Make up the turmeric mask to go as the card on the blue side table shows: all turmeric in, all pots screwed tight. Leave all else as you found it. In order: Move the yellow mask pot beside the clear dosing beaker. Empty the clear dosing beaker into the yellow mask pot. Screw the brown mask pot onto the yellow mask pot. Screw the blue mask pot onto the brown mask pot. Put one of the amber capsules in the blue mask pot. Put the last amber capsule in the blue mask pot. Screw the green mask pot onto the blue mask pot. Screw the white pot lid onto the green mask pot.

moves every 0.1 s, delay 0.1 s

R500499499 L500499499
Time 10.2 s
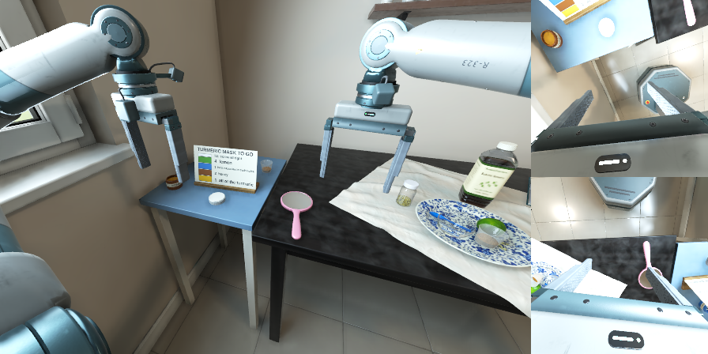C530 R551561350500600500413500548128e603508283 L439557354500600500588500452128e368523322

R500497499 L500497499
R500493498e499495501 L500493499e501494501
R501486498e500488501 L501486498e501487501
R501479498e500481501 L501479498e500479501
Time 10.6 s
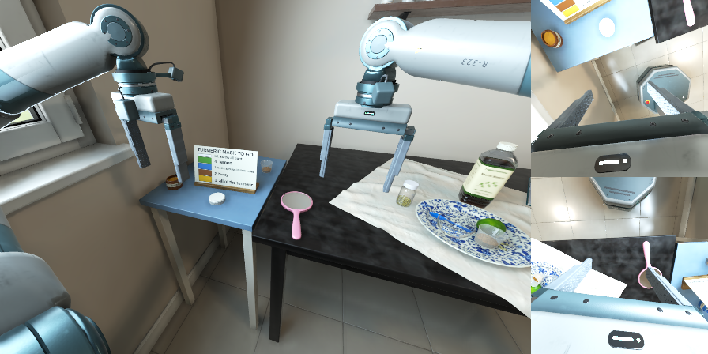C530 R551561349500600500413500548128e603508283 L439557354500600500588500452128e369523322

R501473498e499476501 L501473498e501475501
R500468499e497474501 L500468499e502471500
R500470499e497474501 L500469499e502472501
R500471499e497475502 L500470499e501473501
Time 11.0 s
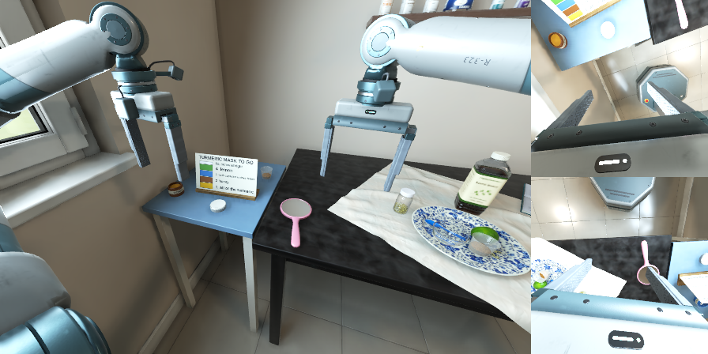C530 R551560349500600500413500548128e603508283 L439556354500600500588500452128e369524322

R500473499e499475502 L501473498e501474501
R500473499e499475502 L501473498e500474501
R500472498e499474501 L500472498e501473501
R501472498e499475501 L500472499e501473500
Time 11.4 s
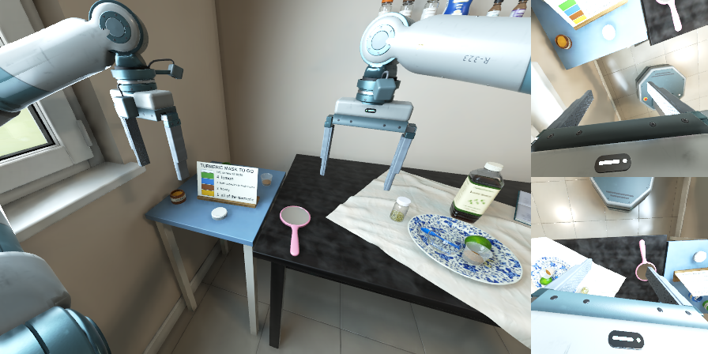C530 R551560350500600500413500548128e603508283 L439556354500600500588500452128e369524322

R501474498e499476501 L500474499e501475500
R501475499e499477502 L501475498e501476501
R500474499e499476502 L501474498e501475501
R500473499e499476502 L501473498e501474501
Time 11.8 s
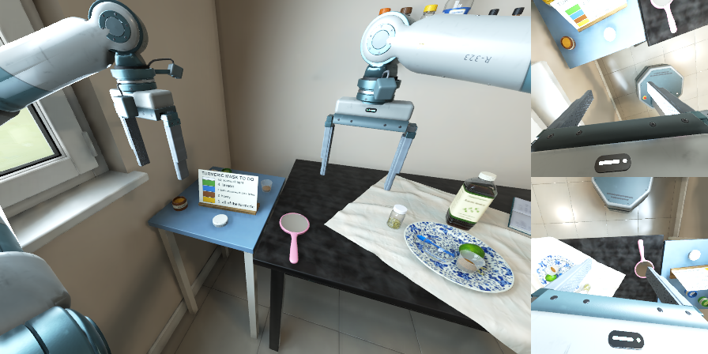C530 R551560349500600500413500548128e603507283 L439556354500600500588500452128e369523322

R500473498e499476502 L500473499e501474501
R500474498e499476501 L500473499e500474501
R501475498e499476501 L500475499e500475501
R501479498e500478502 L500479498e499477501
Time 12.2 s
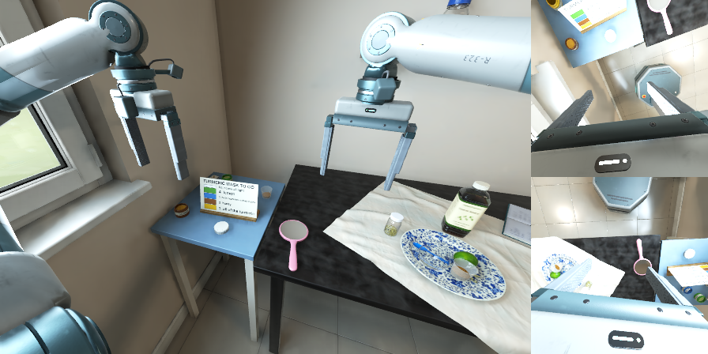C530 R551560349500600500413500548128e603507283 L439556354500600500588500452128e369523322

R501485499e500483502 L501485498e499483501
R500492499 L501491498
hold
hold
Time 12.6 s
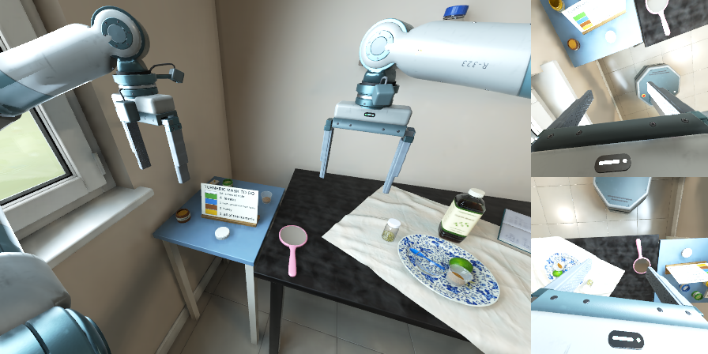C530 R551562350500600500413500548128e603508283 L439558354500600500588500452128e368524322

hold
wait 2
B505499502
B513499505
B523498509
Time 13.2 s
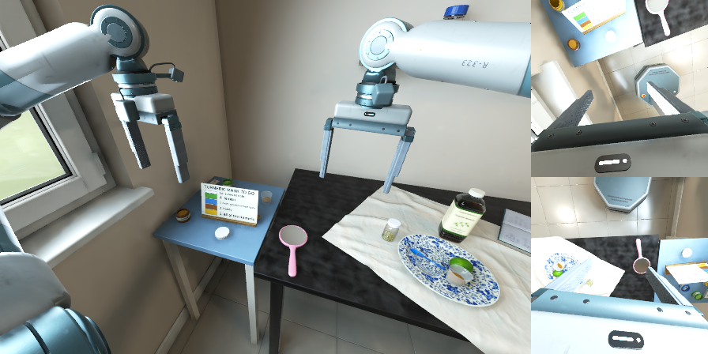C530 R551561350500600500413500548128e604508285 L439557354500600500588500452128e369524323

B533497512
B541496515
B547496518
B551496520
